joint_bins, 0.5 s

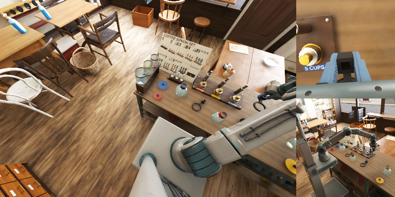R joints 32 57 3 62 3 53 -32, 671 -341 902, 17 -1 -98, 0 -100 1, 24. Torso joints 529. Base. Camera -22 183 1520, 39 23 -89, 52 -86 0

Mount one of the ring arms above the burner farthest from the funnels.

101 131 125 101 126 150 155 0 128 128 128 128
